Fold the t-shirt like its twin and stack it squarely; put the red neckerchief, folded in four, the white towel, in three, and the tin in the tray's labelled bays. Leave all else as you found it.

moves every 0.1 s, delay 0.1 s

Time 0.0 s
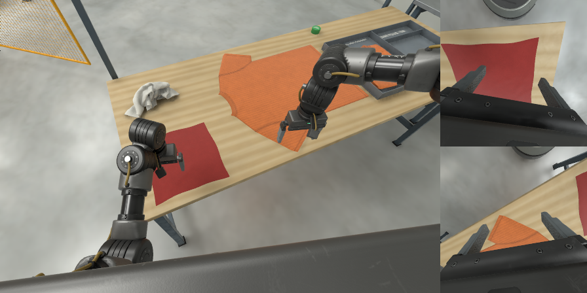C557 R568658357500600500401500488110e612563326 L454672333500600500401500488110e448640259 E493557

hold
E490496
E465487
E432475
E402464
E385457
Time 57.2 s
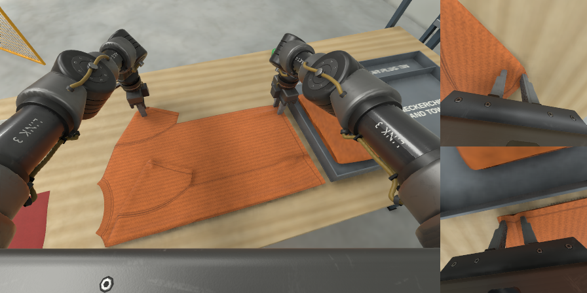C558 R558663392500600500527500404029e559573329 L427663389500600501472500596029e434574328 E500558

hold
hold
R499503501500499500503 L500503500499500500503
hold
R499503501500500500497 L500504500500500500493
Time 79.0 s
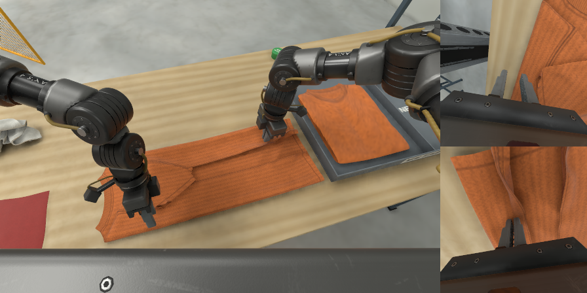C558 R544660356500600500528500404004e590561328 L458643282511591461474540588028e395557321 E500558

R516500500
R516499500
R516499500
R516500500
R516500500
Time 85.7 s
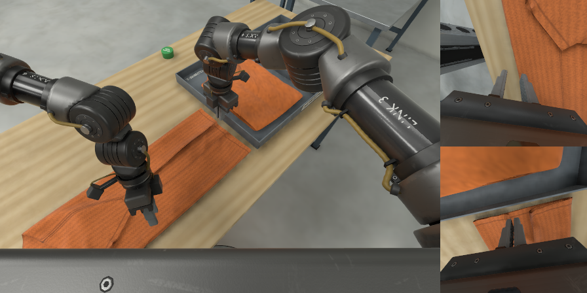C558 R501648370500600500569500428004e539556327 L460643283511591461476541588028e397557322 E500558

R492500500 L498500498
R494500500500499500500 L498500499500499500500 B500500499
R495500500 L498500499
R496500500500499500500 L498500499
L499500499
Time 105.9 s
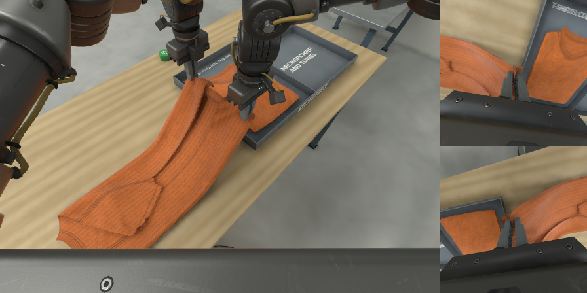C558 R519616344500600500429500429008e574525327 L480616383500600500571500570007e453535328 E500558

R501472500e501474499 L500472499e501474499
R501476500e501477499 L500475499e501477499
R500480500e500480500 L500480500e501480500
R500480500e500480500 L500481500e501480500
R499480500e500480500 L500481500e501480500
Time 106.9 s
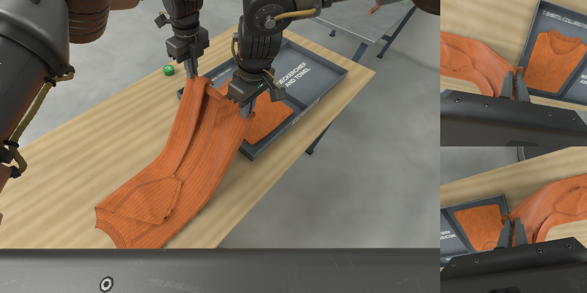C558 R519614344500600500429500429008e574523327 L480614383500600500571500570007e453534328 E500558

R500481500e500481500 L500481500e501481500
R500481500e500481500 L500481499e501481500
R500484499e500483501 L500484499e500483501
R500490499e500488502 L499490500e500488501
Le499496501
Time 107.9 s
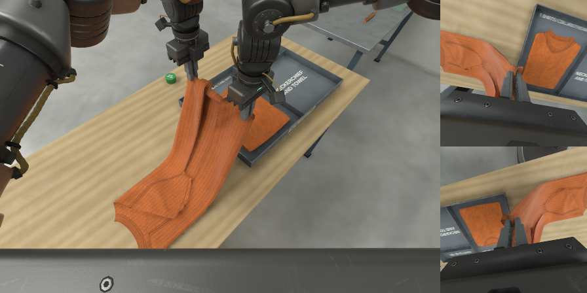C558 R519616344500600500429500429008e574525327 L480616383500600500571500570007e452535328 E500558

hold
R500500500
hold
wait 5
R497501497500499500500 L497502497
R493503493500497500500 L493503493
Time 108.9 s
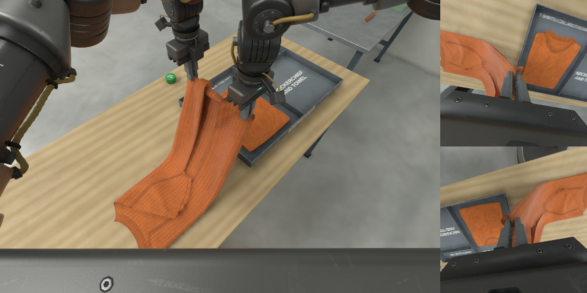C558 R519616344500600500429500429008e573525327 L480616383500600500571500570007e451535328 E500558

R489505488500495500500 L489505488
R485506484501494500500 L485506485
R482509480501492500500 L482508481
R480510477500491500500 L480509477499499500500
R479511476500491500500 L479510476
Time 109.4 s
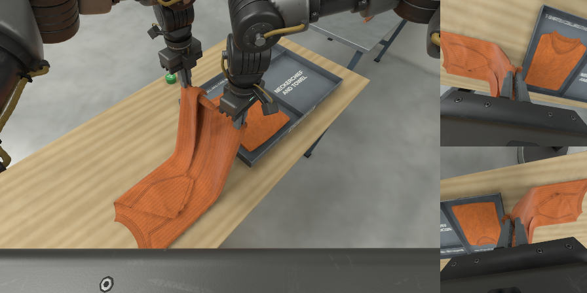C558 R512620336500600501437500422008e567528328 L473620375500600501571500570007e434534329 E500558

R478511477500491500500 L479511477e464500497
R478511476500490500500 L479512476
R479512476500490500500 L479512476
R479513477500489500500e476506499 L479513476
R480514478500489500500e475506498 L480514477
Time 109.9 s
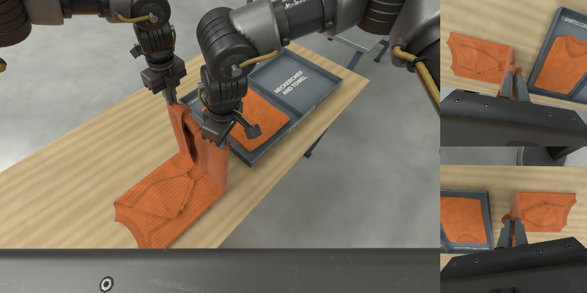C558 R501626324500600501452501412008e554532329 L462626363500600500571500571007e416536327 E500558

R480514477500489500500 L480514477
R480515477500489500500 L480514477
R480516477500488500500 L480515477
R480516479500488501500 L480517478
R480517479499489501500 L480518479
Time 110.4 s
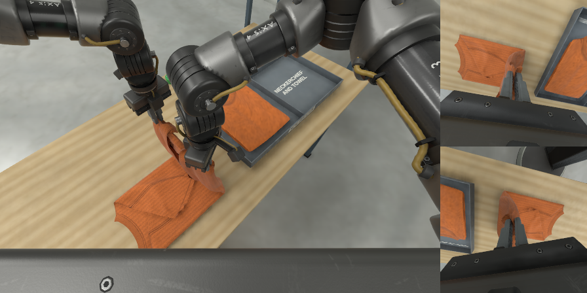C558 R490635312500600501471501404007e541538327 L452634351500600500571500571007e402541324 E500558

R481518480500489500500 L481517480
R483516482500490500500 L483516483
R485513485500491500500 L485513485
R489510489500493500500 L489510489
R493507492500496500500 L493507492
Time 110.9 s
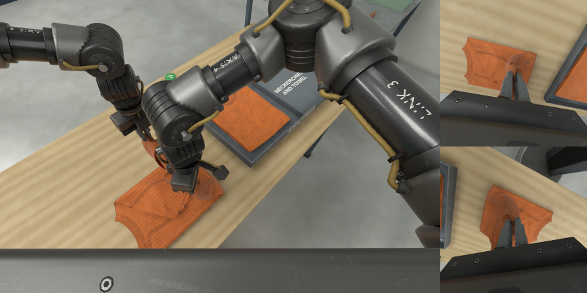C558 R481643303500600500488500401007e530544323 L443642342500600500571500571007e393546320 E500558

R497503496500498500500 L496504496
hold
hold
R500500499
R500500499
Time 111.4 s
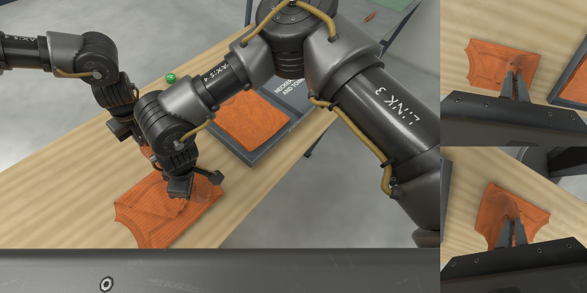C558 R480644302500600500491500400007e528545323 L441644341500600500571500571007e392547319 E500558

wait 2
L501499500
R501500500
L502500501 B500500502
R502500500 L502500501500501500500e505495502 B500500504
L502500501e505495502 B500500506
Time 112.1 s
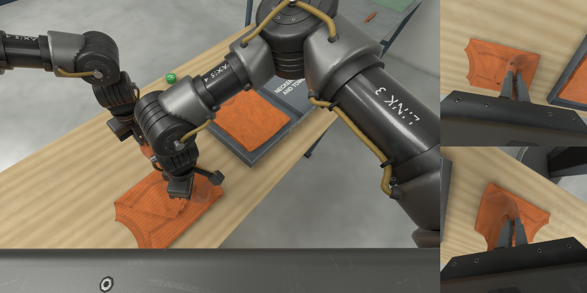C558 R480644302500600500491500400007e529545323 L442644341500600500571500571007e393546320 E500558

R502499501500501500500 L503499501e502500501 B500500507
R503499501 L504500501500501500500e505503502 B500500509
R504499501500501500500 L506500502 B500500511
R505500501500502500500 L508500504501502500500 B500500512
R507501500500502500500 L510500504501502500500 B500500513
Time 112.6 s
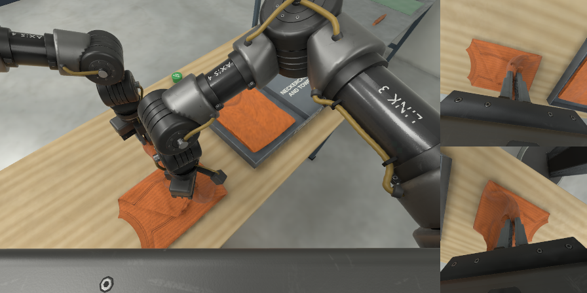C558 R482644302500600500489500401007e530545324 L444644342500600500572500569007e395546321 E500558

R508500501500502500500 L511499505500503500500 B500500514
R508499501500502500500 L512499505500503500500 B500500515
R509499502500503500500e508496503 L513500506500503500500 B500500516
R510500502500503500500 L514500506500503500500 B500500518
R510500501500503500500 L515500506500503500500 B500500519
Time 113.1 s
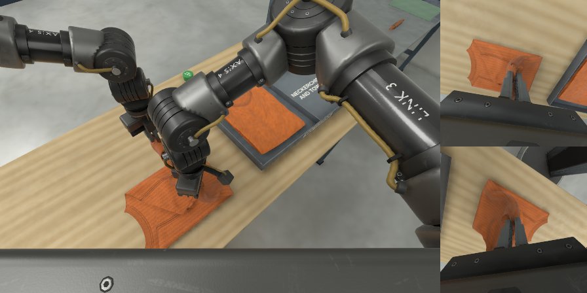C558 R487644303500600500483500401007e535544325 L451644345500600500576500565007e402546324 E500558

R511500501500504500500 L515499506500503500500 B500500520
R512500502500504500500 L517499506500504500500 B500500521
R513500502500504500500 L519500506501504500500 B500500521
R513500501500504500500 L520500506501505500500 B500500522
R514500501500504500500 L521500507500505500500 B500500523
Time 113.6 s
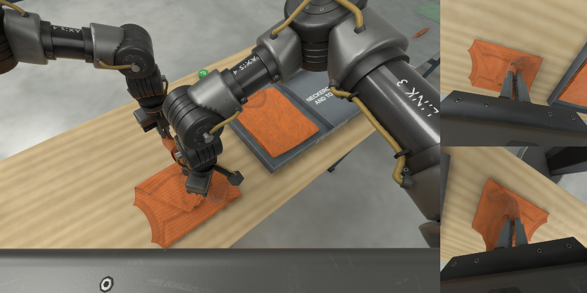C558 R493644304500600500476500403007e540544327 L460644348500600500580500559007e410547327 E500558

R514500501500504500500 L521499506500504500500 B500500523
R514500501500505500500 L522500506500504500500 B500500523
R515500500500505500500 L522500506500505500500e523496505 B500500524
R515499500500505500500 L523500505500505500500e525498504 B500500524
R515499499500505500500 L524499505501505500500e525500503 B500500524
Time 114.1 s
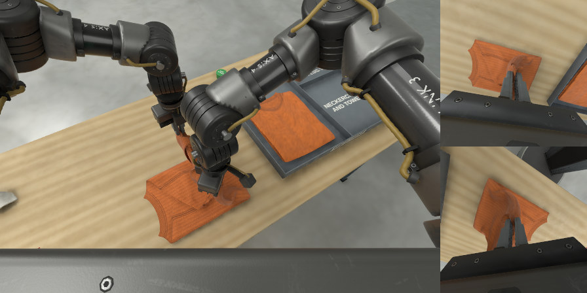C558 R501645305500600501467500406007e548545329 L473644352500600500586500552007e423547330 E500558

R515500499500505500500 L523500504500505500500e522500503 B500500524
R515500500500504500500 L523499505500505500500e524500502 B500500524
R515500500500504499500 L524500504500505500500 B500500524
R515500498499505499500 L524500503501505500500 B500500523
R515499498500505500500 L524499503501505500500 B500500523
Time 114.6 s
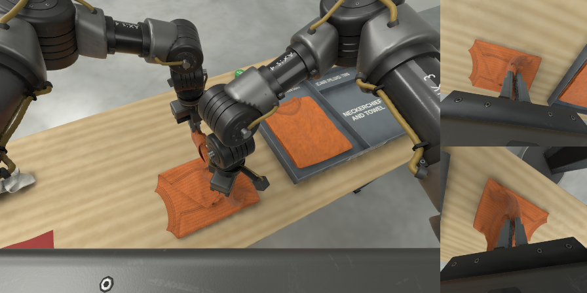C558 R508644304500600500460501409007e553544330 L484644354499600500590500544007e435547330 E500558

R515500498500505500500 L524500502500505500500 B500500523
R515500498500505500500 L523500501500505500500 B500500522
R515500498500505500500e512498501 L522500502500505500500 B500500521
R514500498500504500500e511496501 L522500502500504499500 B500500520
R513500498500504500500 L522500501500504499500 B500500520
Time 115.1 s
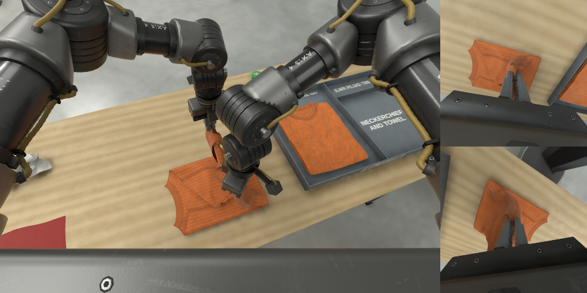C558 R516644303500600501451501413007e561544330 L497644355500600500593500536007e448548330 E500558

R512499497500504500500 L521500500501504500500 B500500519
R512500497500504500500 L519500500501504500500 B500500517
R512500497500504500500 L519499500500504500500 B500500516
R511500497499504500500 L518499499500504500500 B500500515
R510500497500503500500 L517499499500504500500 B500500514
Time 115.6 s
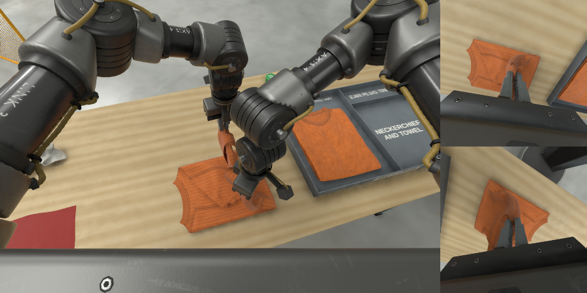C558 R522645302500600500445500417007e565545331 L506644355500600500596500529007e457549328 E500558

R509500497500503500500 L515500499500503500500 B500500513
R509499497500503500500 L514500499500503500500 B500500511
R508499498500503500500 L512500499501503500500 B500500510
R507500498500502500500 L511499499501503500500 B500500508
R506500498 L510499499500502500500 B500500507
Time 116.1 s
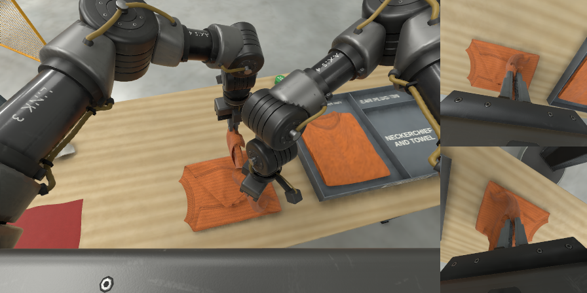C558 R526644301500600501441500420007e569545331 L513644354500600500597500524007e464549327 E500558

R505500498500501500500 L509500500500501500500 B500500505
R504500498500502500500 L507500499500501500500 B500500503
R503500498 L506500499 B500500502
R503500499 L504500500500501500500
R502500499 L503500500500501500500
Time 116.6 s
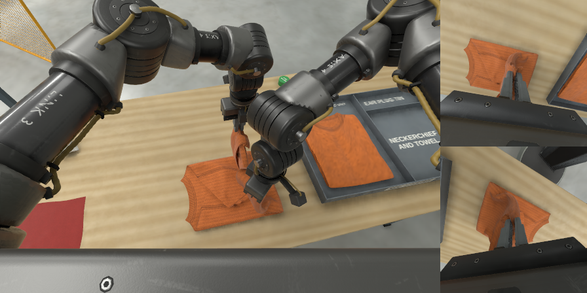C558 R528645300500600501439500421007e571545331 L517644354500600500598500522007e468550325 E500558

R501500499500501500500
L501500499
L501500499
R500499500
hold
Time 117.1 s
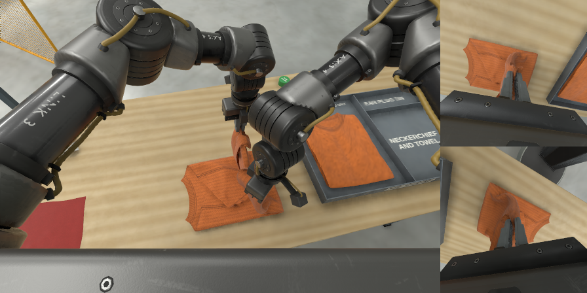C558 R529644300500600501438500421007e571545331 L517644354500600500598500521007e469550325 E500558

hold
R500500499
L499499500
R500500500 L500500500
hold
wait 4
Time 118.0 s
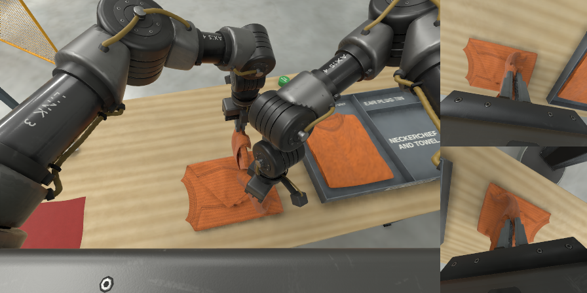C558 R529645300500600501438500421007e571545331 L518644354500600500598500521007e469550325 E500558

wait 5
R497502499 L497502499
R494505498 L494505499
R491509498 L490509498
R488512498 L487513498
R484515497500501500500 L483516497
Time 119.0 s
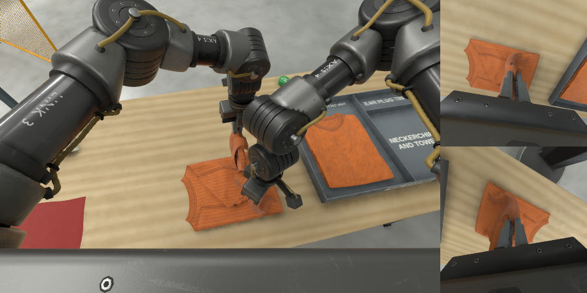C558 R525648300500600501438500421007e567549331 L514648353500600500598500521007e465552326 E500558

R482517496 L482518497
R482518496 L481518496
R482519496 L481519496
R482519496500501500500 L481518497
R482519496 L481520496
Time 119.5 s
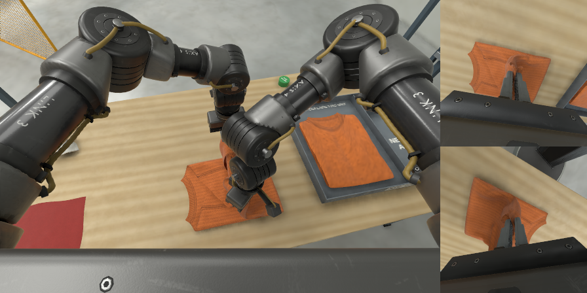C558 R516658298500600500437500422007e557559330 L504658351500600500598500521007e456558328 E500558

R482519496500502500500 L482520496
R483520496500503500500 L482520497500499500500
R484521497500504500500 L483521496
R485521497500504501500 L485521496
R484522496500505501500 L485522496
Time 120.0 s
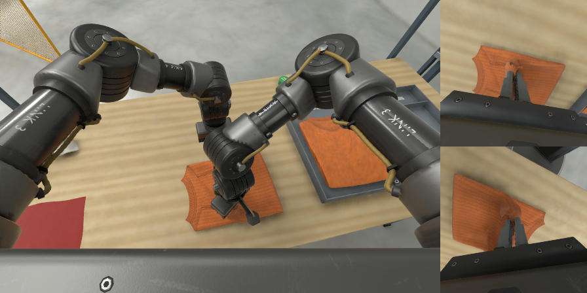C558 R507670296500600500432500427007e550569328 L495670349500600500598500522007e449565329 E500558

R484522496500505500500e491529491 L485522497
R485522497500505500500e493530490 L485522497
R485522496500505500500e496530490 L485522497
R487523497501505500500e496531488 L487524497
R488524497501504500500 L488524497
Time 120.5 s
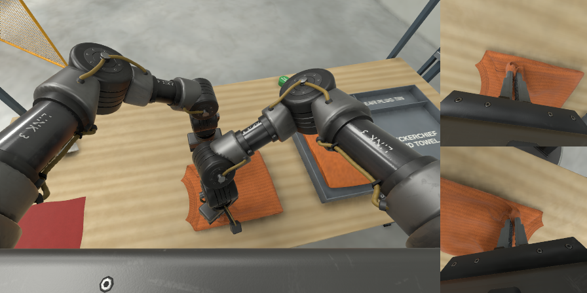C558 R500680294501600500426500433007e546585323 L488680348500600500598500522007e444573328 E500558

R490524497500504501500 L490524497
R490524498500504501500e497523488 L491524498e494522494
R491521498501504500500e499525487 L492522499
R492518498500503500500 L493519498
R495514499500502500500 L495514499
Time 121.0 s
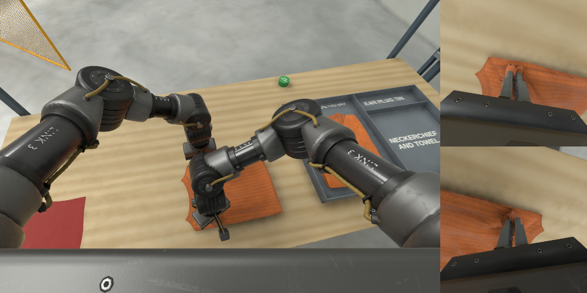C558 R494693293500600500422500438007e544596316 L483693347500600500598500522007e442582325 E500558

R497510499 L497510499
R498505499
R499502499500501501500 L500502499
hold
hold
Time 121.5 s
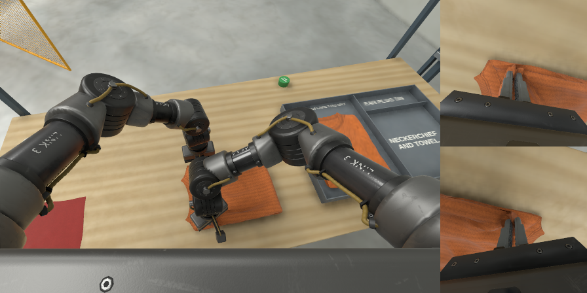C558 R494695293500600500421500439007e544598315 L482695347500600500598500522007e442584324 E500558

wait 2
R500500500500501500500 L499499500
R499500500500502499511 L499499500500500500511
R498499500500503499500 L498499500
R497499499500504500523 L497499499500500499523
R498499499500504500500 L497499499
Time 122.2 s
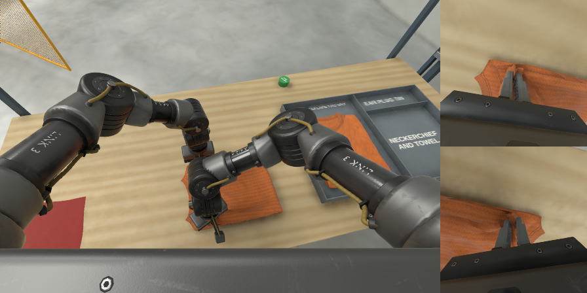C558 R493695293501600500419500441025e543599315 L482695346500600500598500522017e441584325 E500558

R498498500501504500506 L498499500500500500512
R498498500501503500500 L499499500
R499499500500502500500 L499499499
L499499499
R500500500500501500500
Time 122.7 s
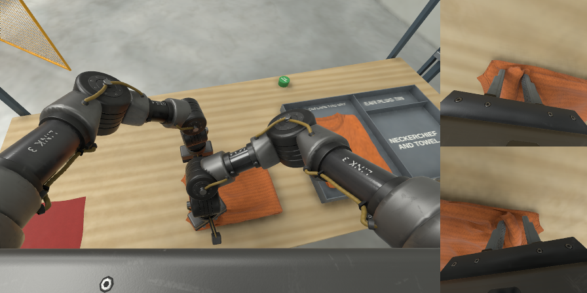C558 R492694293500600500416501446036e542599314 L481694346500600500598500522036e440583325 E500558

hold
hold
R498500499500500501500 L498500500
R495499499500500502500 L496500499
R492499498499500503500 L493500498
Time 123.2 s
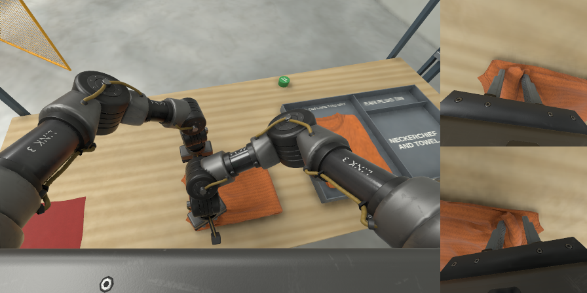C558 R491694292499600500416499446036e542599314 L480694346500600500598500522036e439583325 E500558

R490499497499500504500e505506498 L490500497
R487499497499499505500e507510496 L487500497
R485499497499499506500e507510496 L485500497
R484499497499500506500 L485500497
R485500496498500506500 L485500497
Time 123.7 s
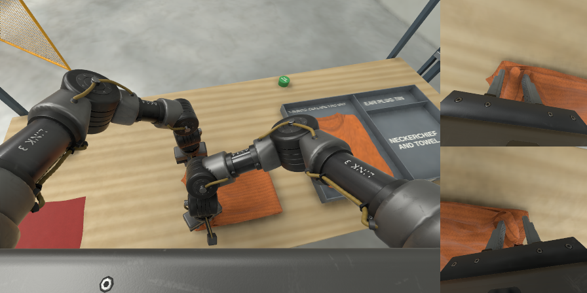C558 R485693291490600498416491446036e545602313 L473694345500600500598500522036e432582325 E500558

R484500496498500506500 L485501497
R485500497499500506500 L485501497
R485499497499500506500 L485501496e482506496
R486499496499500505500 L485500497
R487498496499500505500 L487499496499501500500
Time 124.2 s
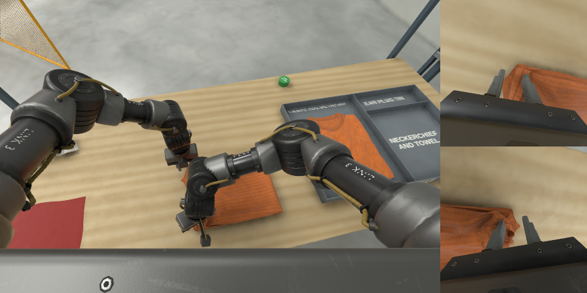C558 R477693289481598496418482446036e545604312 L466694343500600500598500522036e424584324 E500558

R489496497499500504500 L490496498
R494492499499500503500 L494491499
R498488500 L498487499
R502487500 L499485500
R502487500 L500485500
